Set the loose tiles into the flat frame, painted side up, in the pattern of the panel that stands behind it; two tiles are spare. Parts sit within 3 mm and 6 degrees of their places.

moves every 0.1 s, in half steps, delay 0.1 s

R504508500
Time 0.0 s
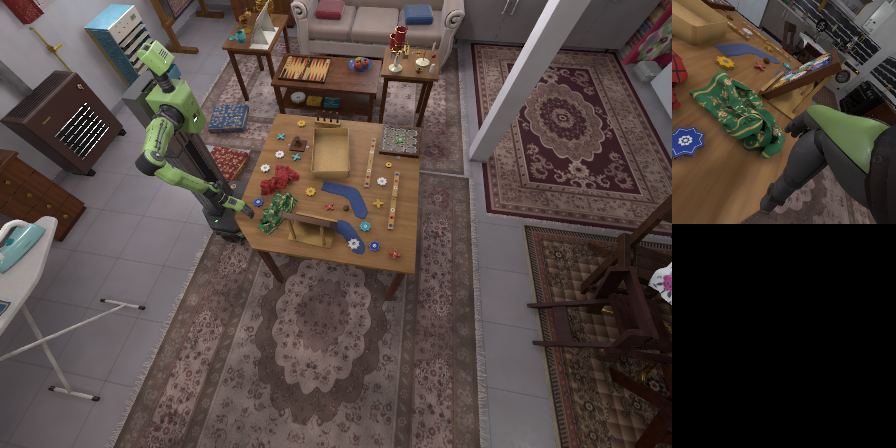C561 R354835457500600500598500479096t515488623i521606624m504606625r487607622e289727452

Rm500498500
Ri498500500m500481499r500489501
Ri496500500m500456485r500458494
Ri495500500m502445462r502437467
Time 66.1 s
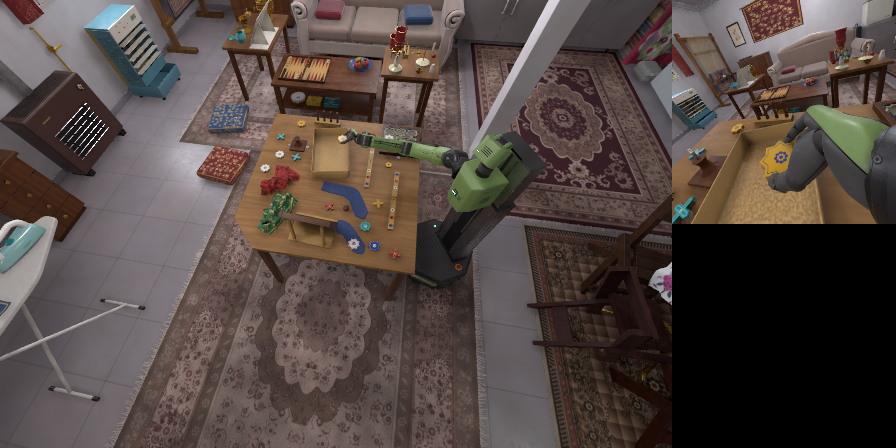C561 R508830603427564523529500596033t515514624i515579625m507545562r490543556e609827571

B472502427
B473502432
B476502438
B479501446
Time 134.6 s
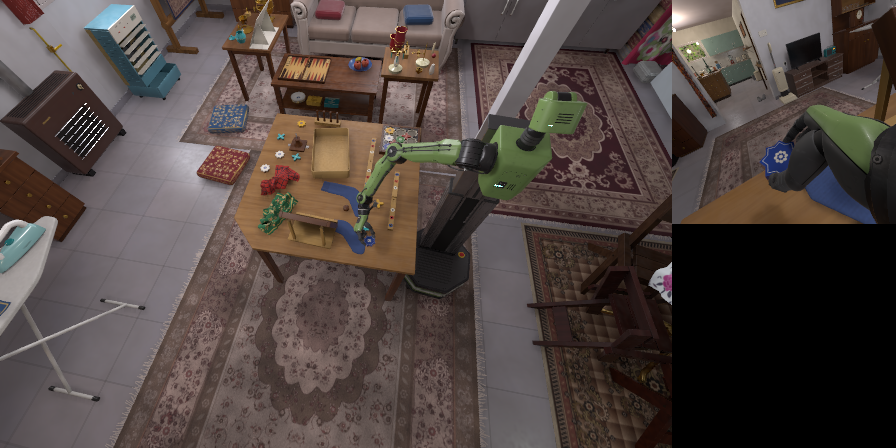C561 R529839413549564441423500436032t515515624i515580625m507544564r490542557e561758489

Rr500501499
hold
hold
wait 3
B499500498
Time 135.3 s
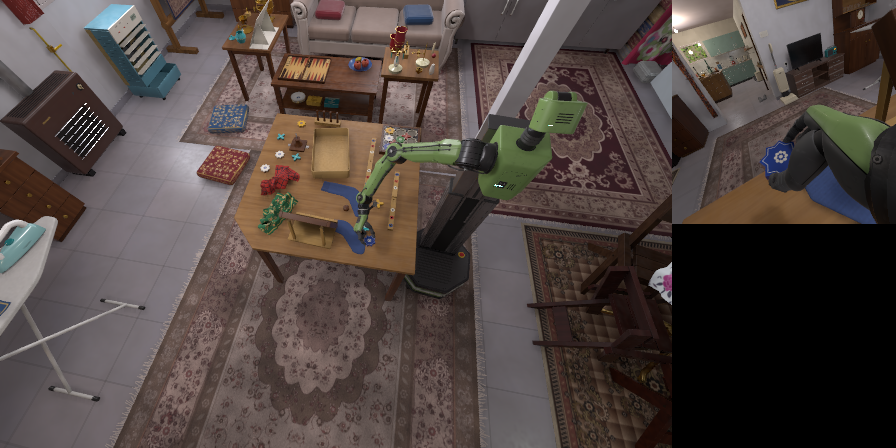C561 R529839413549564441423500436032t515515624i515580625m507545563r490543556e561758489

B498500493
B495500485
B492500476
B490500468
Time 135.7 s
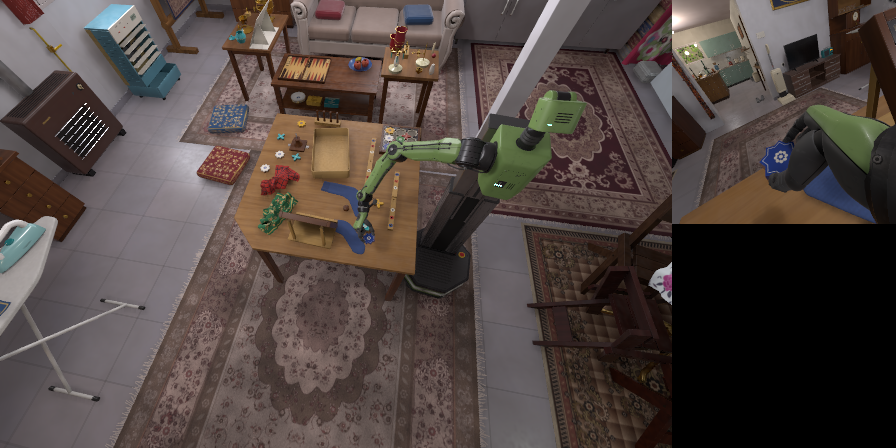C561 R528839420547564439421500439032t515515624i515580625m507545563r490543556e564758495

R498506502 B488500461
Rt503518497 B485501454
B483501447
B481501442
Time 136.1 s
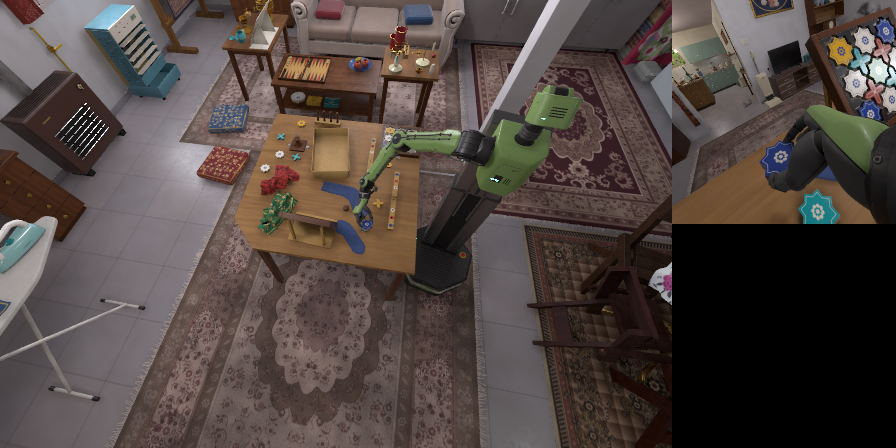C561 R527839446538564433413500451032t516515624i515580625m507545563r490543556e573758515

R498506500 B479501437
B477501432
R498506500 B476502426
B475502423
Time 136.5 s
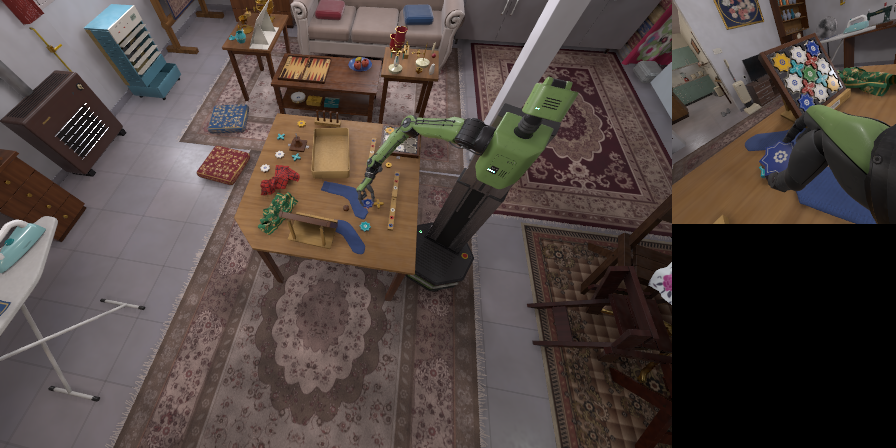C561 R533839484524564427405500469032t516515624i515580625m507545563r490543556e591758542

B475502421
R496506500 B474502419
B473502417
B473502417
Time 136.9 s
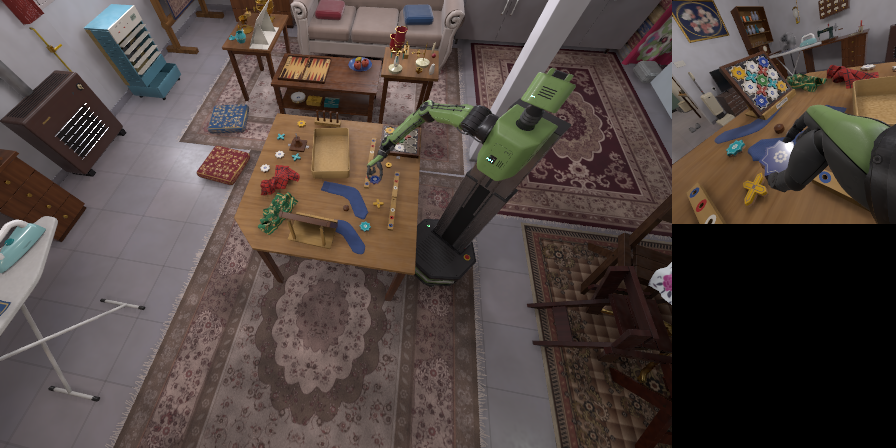C561 R549839527505564424400500493032t516515624i515580625m507545563r490543556e620758568

B473502417
B474502418
B474502420
B475502423
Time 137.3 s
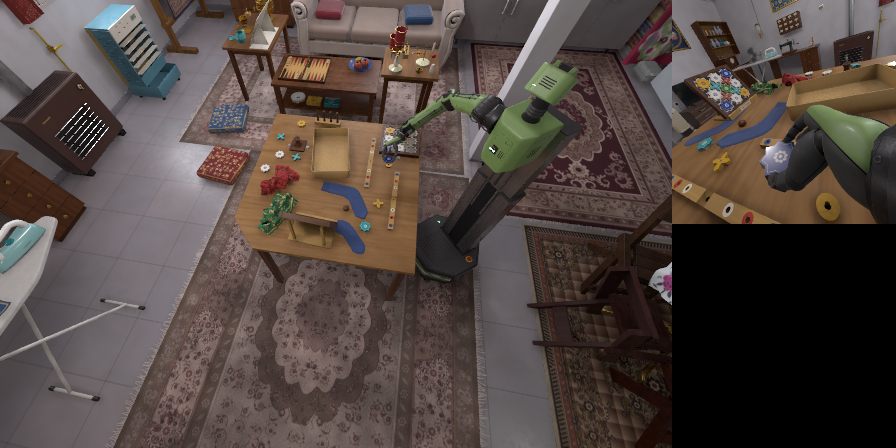C561 R576839565486564425402500518032t516515624i515580625m507545563r490543556e655759587

B476502427
B478502431
B479502436
R494506498 B481502442
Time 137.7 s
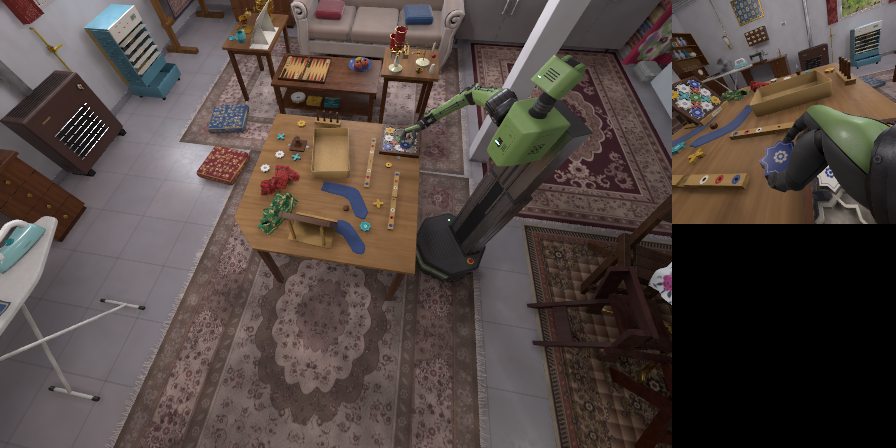C561 R606839591470564429408500539032t516515624i515580625m507545563r490543556e687759596

B483502448
B486502454
B488501462
B490501469
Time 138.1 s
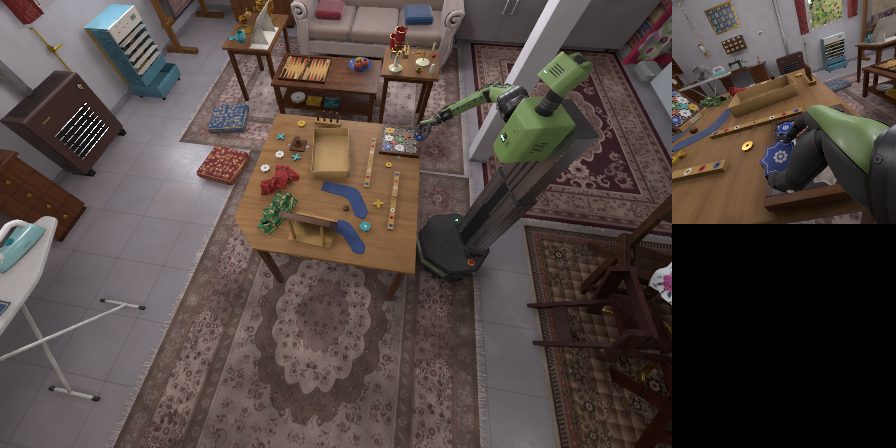C561 R626839603461564434413500550032t516515624i515580625m507545563r490543556e706759598

B492501476
R496506500 B495501483
R494506500 B498501491
hold
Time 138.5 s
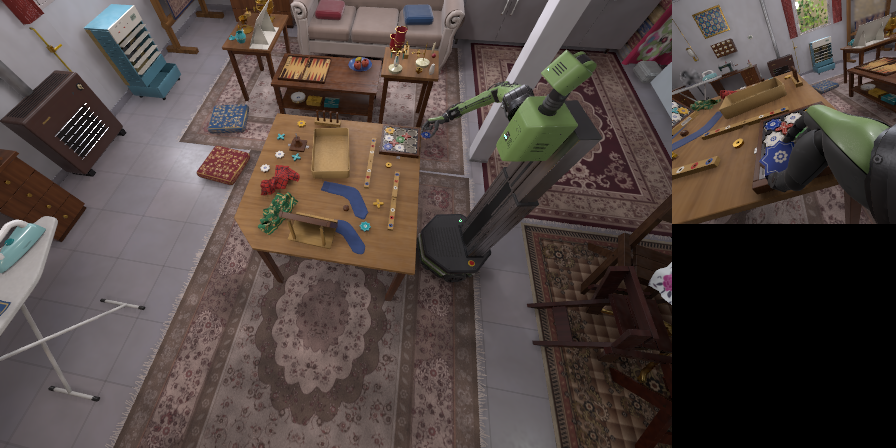C561 R637839608458564436417500555032t516515624i515580625m507545563r490543556e717759598

hold
hold
hold
B500500500
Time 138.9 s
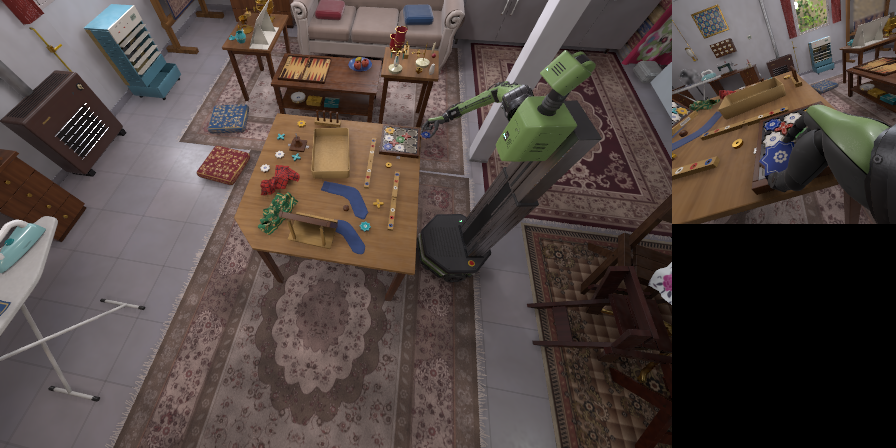C561 R636839608457564436417500556032t516515624i515580625m507545563r490543556e718758598

B505500495
B516500483
B531499465
R492510503 B543498446
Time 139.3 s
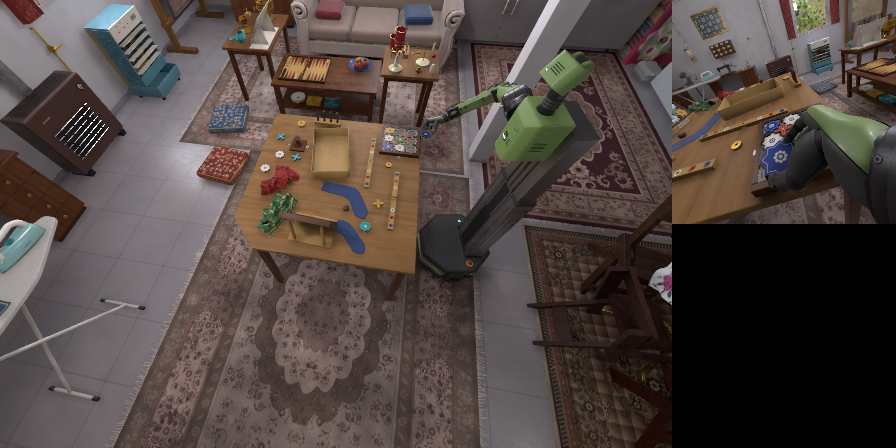C561 R635839610455564438419500558032t516515624i515580625m507545563r490543556e715758598

B553496435
R496508504 B559495429
Rt500518497 B561495429
B558495434
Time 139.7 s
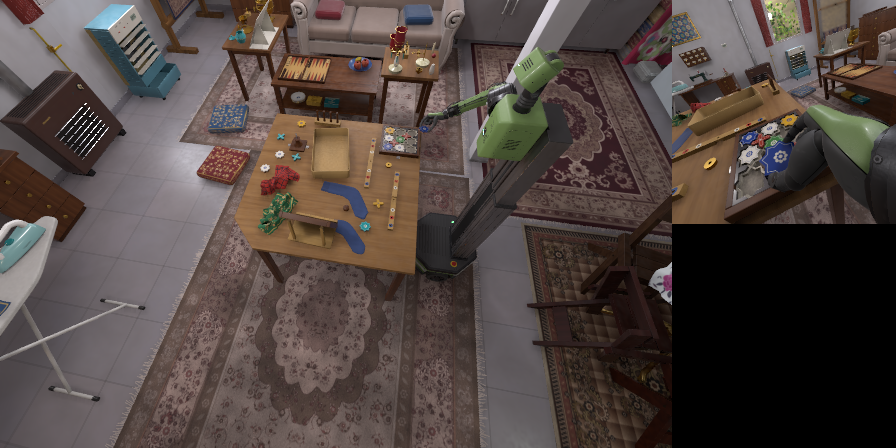C561 R636839625444564447431500573032t516515624i515580625m507545563r490543556e713759597

B551496442
B542497453
B529497468
B515498484
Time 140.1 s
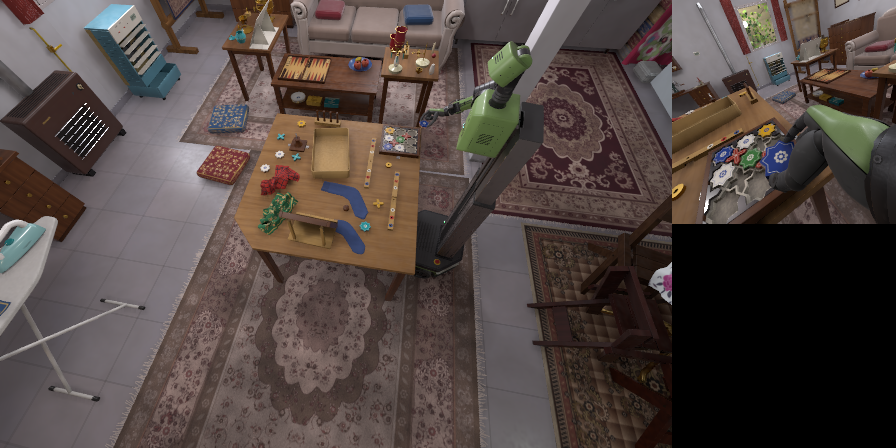C561 R638839636437564456443500582032t514515624i515580625m507545563r490543556e711758597

R500504500
hold
Rt503518497i501482497
hold
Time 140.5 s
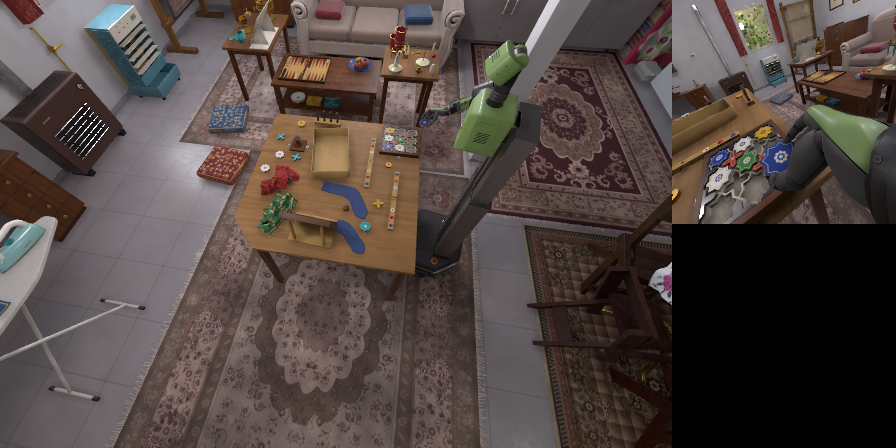C561 R638839636437564456443500582032t514515624i515580625m507545563r490543556e710758597

hold
hold
hold
R484520503502510498500 B500500500
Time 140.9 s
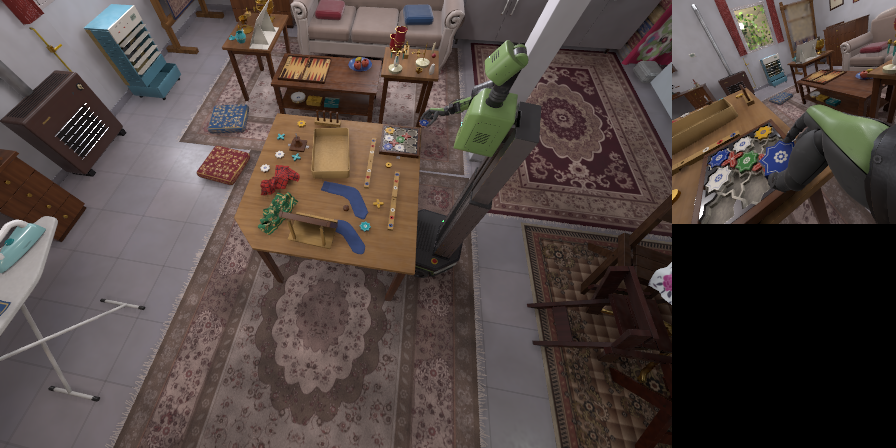C561 R638839636437564456443500582032t516515624i515580625m507545563r490543556e710758597

R465538507504520496500
R451550508506528496500
R443554510506532494500
R447558510503534492500
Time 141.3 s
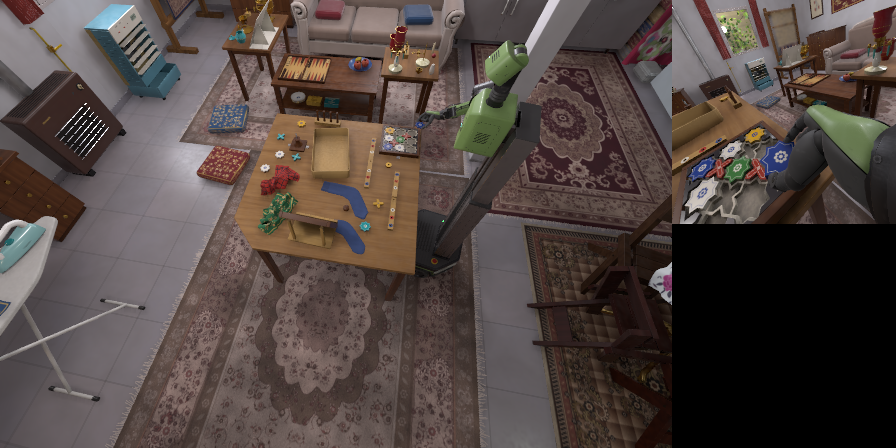C561 R629848638432567471460498591032t516515624i515580625m507545563r490543556e707768591

R457558509501530492500
R471550506500522494500t500518497
R486536503498514496500
R494522502
